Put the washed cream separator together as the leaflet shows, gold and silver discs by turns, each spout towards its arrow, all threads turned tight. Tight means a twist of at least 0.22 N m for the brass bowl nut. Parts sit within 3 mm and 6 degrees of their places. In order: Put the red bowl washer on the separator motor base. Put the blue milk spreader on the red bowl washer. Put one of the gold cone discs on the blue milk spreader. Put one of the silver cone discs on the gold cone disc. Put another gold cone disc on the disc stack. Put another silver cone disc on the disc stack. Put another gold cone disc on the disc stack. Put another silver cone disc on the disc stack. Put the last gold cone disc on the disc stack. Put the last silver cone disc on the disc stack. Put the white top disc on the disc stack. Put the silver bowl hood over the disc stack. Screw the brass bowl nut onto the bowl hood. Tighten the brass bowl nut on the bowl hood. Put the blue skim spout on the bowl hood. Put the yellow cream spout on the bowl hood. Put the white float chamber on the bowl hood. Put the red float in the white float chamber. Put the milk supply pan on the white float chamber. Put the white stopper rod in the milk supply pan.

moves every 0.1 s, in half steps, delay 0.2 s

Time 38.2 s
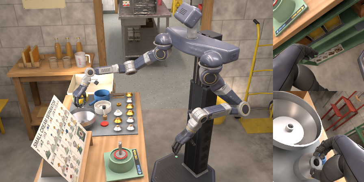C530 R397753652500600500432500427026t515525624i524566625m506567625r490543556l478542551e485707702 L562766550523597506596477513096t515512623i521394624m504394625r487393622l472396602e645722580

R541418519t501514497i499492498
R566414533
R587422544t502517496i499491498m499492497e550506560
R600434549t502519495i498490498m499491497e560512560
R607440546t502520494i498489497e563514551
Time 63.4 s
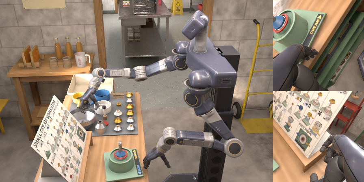C530 R426723583520590462414498449037t515511612i515582614m506544574r490540566l479539559e502698656 L521766516523597494589477462096t515512623i521394624m504394625r487393622l472396602e608722499

Rt501495506i501507507m499501513
Rt502487510i503516511m499512534
Rt500482509i505516509m500542546
Rt499485504i506510503m501554533
Rt501491501i504503500m501546514
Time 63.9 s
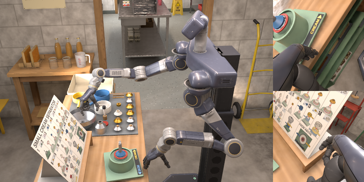C530 R426723583520590462414498449057t516501621i517597624m505550601r490540566l479539559e502698656 L521766516523597494589477462096t515512623i521394624m504394625r487393622l472396602e608722499

Rt500496500i503504499m501525502
Rt499498500i502504499
Rt499501500i501500500m500501499
R507490508t499509501i501487501m500490499
R511478521503498503500t500514501i500485501m500489500
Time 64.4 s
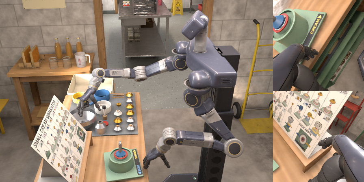C530 R426723583520590462414498449096t515488623i523606624m506606626r490540566l479539559e502698656 L521766516523597494589477462096t515512623i521394624m504394625r487393622l472396602e608722499

R523474551508494506500t500511501i500492500m500494500
R539484584513490508500t500504501i500502500r500500499l500500499
R548498606516488509500t500495498i500499500m500496500r499500500l500500501
R553508615516486511500t500497498m500495500r500500501l500500501e553516569
R554514617516484511500t500501499r500500501e559516569
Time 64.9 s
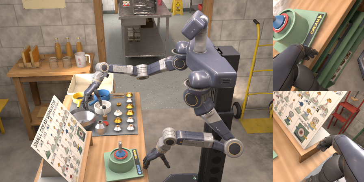C530 R432719597517594470417498445078t515501626i524594626m506595625r490540566l479539559e505698663 L521766515523597494589477462096t515512623i521394624m504394625r487393622l472396602e608722499

R554518617516484509500t500505500e564520559
R554522617513486508500i500498500m500498500r500500499l500500499e568522551
R554526617511486509500t500508501i500496500m500496500r500500497l500500497e570522544
R553530615511486509500t500501500i500501500m500500501r500500499l501500500e570522538
R553530615509486508500i500502500m500501500r500500501l500500501e567518530
